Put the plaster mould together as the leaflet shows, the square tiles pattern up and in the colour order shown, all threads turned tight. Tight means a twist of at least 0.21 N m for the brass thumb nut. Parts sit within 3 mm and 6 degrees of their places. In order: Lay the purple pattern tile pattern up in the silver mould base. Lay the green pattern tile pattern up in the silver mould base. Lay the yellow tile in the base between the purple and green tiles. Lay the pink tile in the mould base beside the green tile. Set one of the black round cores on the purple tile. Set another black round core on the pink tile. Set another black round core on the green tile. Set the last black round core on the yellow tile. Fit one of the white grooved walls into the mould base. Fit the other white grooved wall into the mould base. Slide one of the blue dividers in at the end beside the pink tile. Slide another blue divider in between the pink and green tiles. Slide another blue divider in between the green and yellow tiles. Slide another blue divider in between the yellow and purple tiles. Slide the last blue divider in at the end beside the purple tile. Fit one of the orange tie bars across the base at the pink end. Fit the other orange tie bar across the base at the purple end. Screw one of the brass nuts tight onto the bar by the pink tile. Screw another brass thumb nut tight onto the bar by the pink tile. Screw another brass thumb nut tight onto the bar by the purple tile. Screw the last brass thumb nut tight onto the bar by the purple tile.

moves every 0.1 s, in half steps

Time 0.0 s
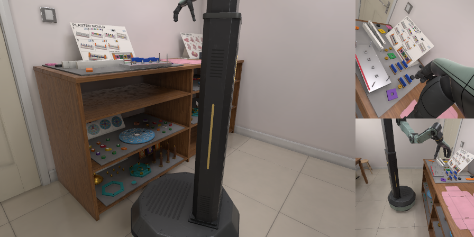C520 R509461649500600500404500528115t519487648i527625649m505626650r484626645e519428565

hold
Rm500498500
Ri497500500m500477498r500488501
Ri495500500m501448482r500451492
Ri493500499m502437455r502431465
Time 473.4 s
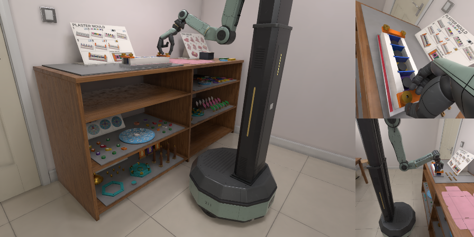C520 R478516628500600500400500500032t518529649i531580650m508580649r486549580e570488581

R502500453
R514500460
R524500479t505506499
R527500505t501502500
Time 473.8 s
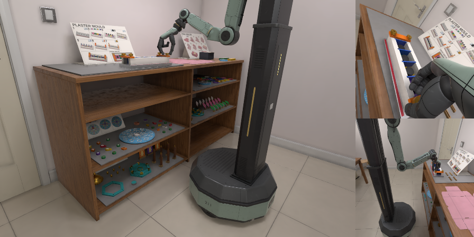C520 R480516620500600500400500501031t520531649i531581650m508581649r486549580e575489577

R523500528
R512500542t499499500
R498502550m499494499
R487502541m499492498
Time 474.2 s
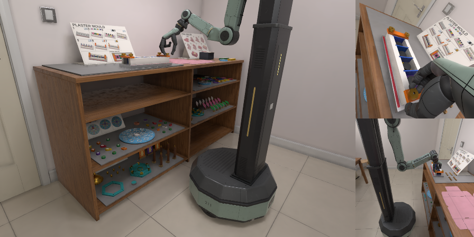C520 R482516626499600500400499500034t520531649i532585651m508583650r486549580e574489579

R478500526i498496499m499497499
R472500500i499497499m500501500
R477500472
R489498456
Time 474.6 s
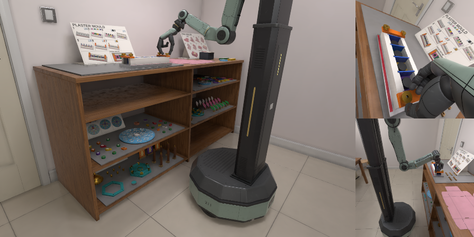C520 R478516628500600500400500500032t517529649i531580650m508581650r486549580e570488581

R503498451i500501500
R517500456t509505500
R525500478t506507500
R527500505t501502500
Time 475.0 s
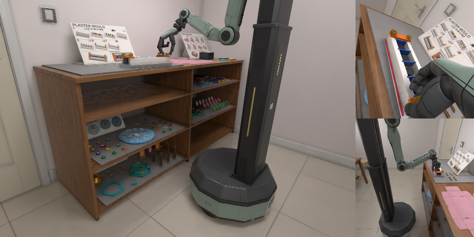C520 R481516620500600500400500500031t520531649i531581650m508582650r486549580e575489577

R522500529t499500500
R511502544m500498500
R499502548t499499500m499494499
R488500540i500499500m499492498
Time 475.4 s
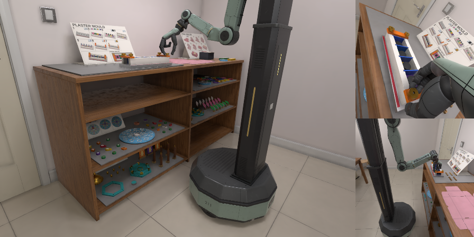C520 R482516627499600500400499500034t520532649i532586650m508583650r486549580e574489579

R477500523i499495499m500497499
R473500498i499496500m501500500
R477500472i500499500m500501500
R488498458
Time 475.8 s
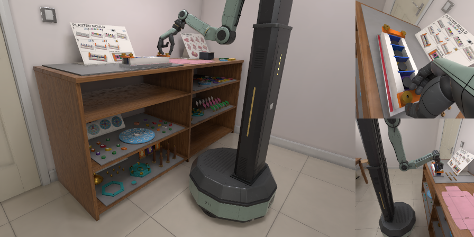C520 R478516628500600500400500500032t517530649i531581650m508580650r486549580e570488581

R502498453m500501500
R515500455t509505500
R523500477t506507499
R521500503t502502500
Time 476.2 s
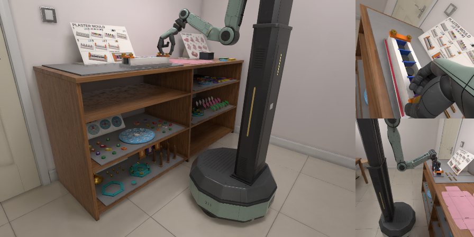C520 R480516620500600500400500500030t520532649i531581650m508581650r486549580e575489577

R505500531t499500500
R493500535
R492500521
hold
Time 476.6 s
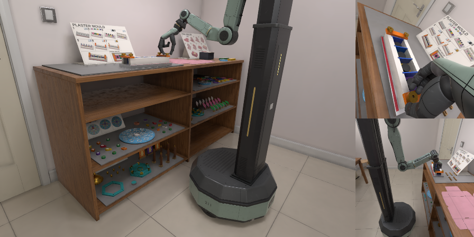C520 R480516625500600500400500500030t520532649i531581650m509582650r486549580e573489579

hold
hold
hold
hold
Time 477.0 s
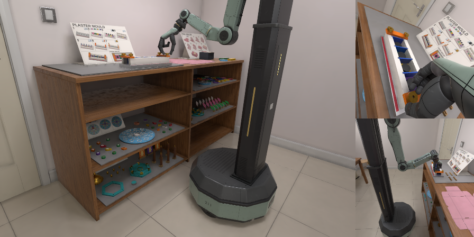C520 R480516625500600500400500501030t520532649i531581650m509582650r486549580e573489579

R499502502
hold
hold
R500500500500502500500t500501500i500499500m500499500
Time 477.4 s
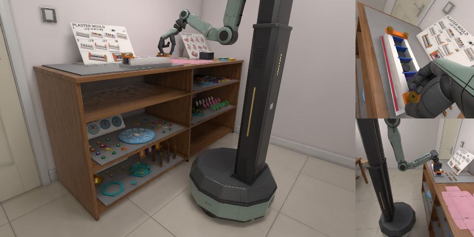C520 R480516625500600500400500500030t520532649i531581650m509582650r486549580e573489579

Rt500504500i500496500m500495500
R500500500500502500500i500496500
R500500500500502500500t500504500i500495500m500495500
R501500498500502500500t500501500i500495500m500495500
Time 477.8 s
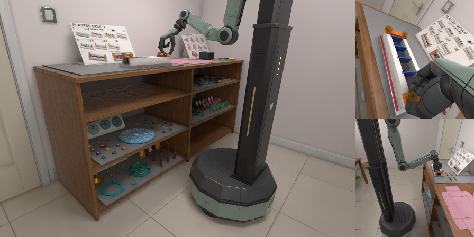C520 R480516625500600500400500502023t520535649i531577650m509576650r486549580e573489579

R501500498500502500500t500499500i499500500m500495500
R500500500500502500500t500501500i500499500m499500500
R500500500500504500500t501513497i499494498m499495498r500500498
R501500498500512500500t502523493i499488496m499491495r500500496
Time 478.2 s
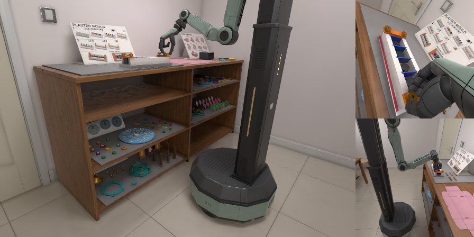C520 R480516625500600500400500504020t519536649i531575650m508574650r486549579e573489579

R500500500500522500500t502520494i498490497
R500498500500528500500t503521493i498489497m500491496r500500497
R500498500500532500500t504522493r500500497
R500498500500534500500t506523492i498488496m500489496r500500497
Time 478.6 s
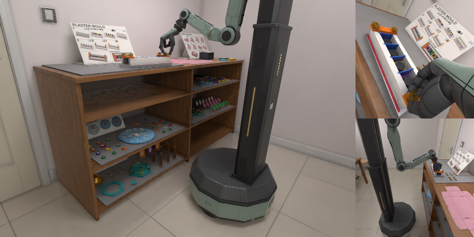C520 R480516625500600500403500524017t516537648i531574650m508574649r486549574e576489576

R500498500502536501500t507527490i498487495m499487494r500501497
R500498500502534501500t508530489i497485495m499486494r500501497
R500498500500532500500t509530489r500501497
R499498502500526500500r500501497
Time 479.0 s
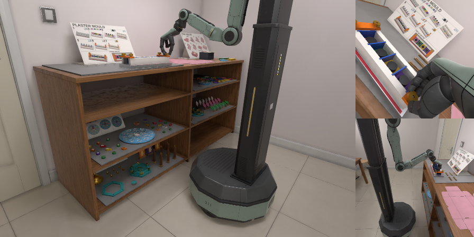C520 R480516625500600500412500548017t515538648i531573650m508574649r486550570e578490574

R499498502500516500500m499485493r500501497
R500498500501512498500t511531488r500501498
R500498500501512498500
R500498500500512500500
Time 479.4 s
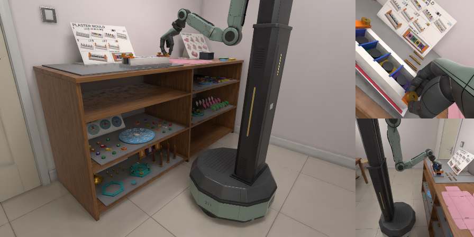C520 R480516625500600500418500557017t515538648i531573650m508574649r486551568e578490573

R500498500500514500500
R500498500500522500500t512531488i497485494
R500498500500530500500
R500498500500526500500
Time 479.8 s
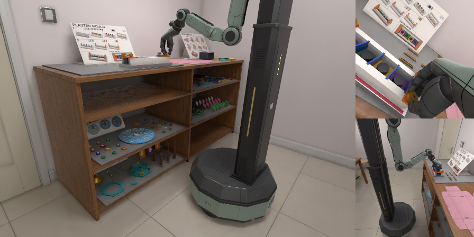C520 R480516625500600500428500569017t515538648i531573650m508574649r486551568e578490573

R500498500500516500500t514531488
R500498500500512500500
R500498500501512498500
R500498500501514498500
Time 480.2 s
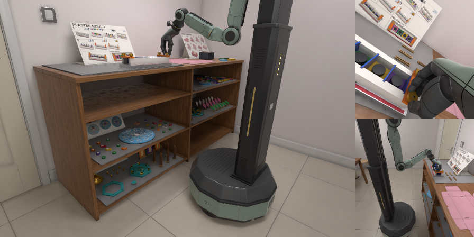C520 R480516625500600500435500576017t515538648i531573650m508574649r486551568e577490573

R500498500500516500500
R500498500500522500500
R500498500500530500500t515531487
R500498500500526500500
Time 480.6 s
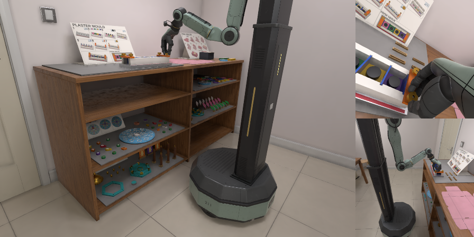C520 R480516625500600500448500586017t515538648i531573650m509574649r486551568e575489573

R500498500500518500500t516531487
R500498500500514500500
R500500500500496500500
hold
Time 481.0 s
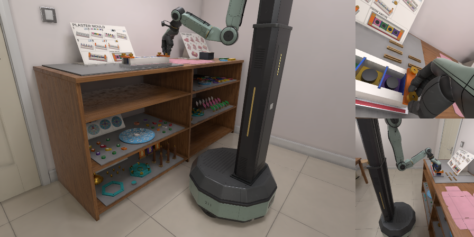C520 R480516625500600501453499588017t516537648i531573649m509573649r486551568e575489573

Rt517532487
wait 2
Rt510520494i498490497m499491496
Rt502503499i500498499m500498499
Rt500499500i500501500m500501500
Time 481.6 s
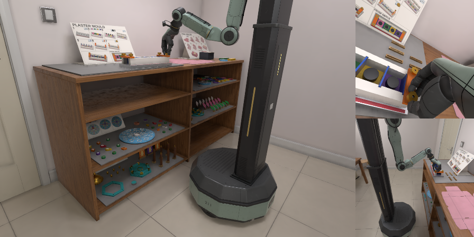C520 R480516625499600500452499588019t515536648i531574650m509574649r486551568e575489573

hold
Rt501500500i500501500m500501500
Rt502500500i500501500
Rt502497500i500504500m500504500
Rt503493500i500509500m500509500r500498505
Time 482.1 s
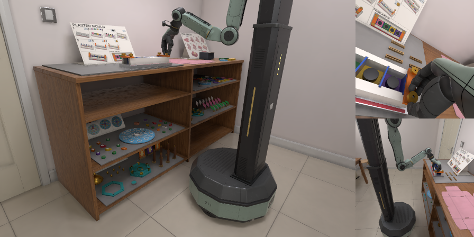C520 R480516625500600500452499588026t516533648i531578650m509578650r486551568e575489573

Rt503489500i500511500m500511500r500499506
Rt502489500i500511500m500511500r500499506
Rr500499506
Rr500499506
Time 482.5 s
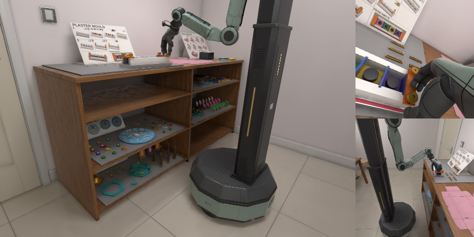C520 R480516625500600500452500588050t519522648i531590650m509590650r486549576e575489573

Rt501499501r500499504
hold
Rr500500501
Rt500501500
R500498500
hold
